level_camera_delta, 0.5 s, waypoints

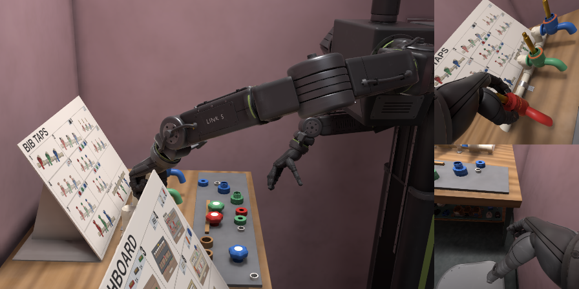R 231 595 1328, 8 84 -53, -88 31 36, 81, tips 13 -10 103, 18 89 104, 3 90 105, -11 90 102, -24 88 86. L -136 452 920, 1 100 -2, 85 -2 -52, 37, tips 12 -14 105, 20 -64 106, 6 -63 105, -9 -34 52, -18 -34 47. Camera 570, 1 33 94, 100 -3 0

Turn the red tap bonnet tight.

R500500500 L502499501502377501499t500499500i500500500m500500500r500500503l500501503
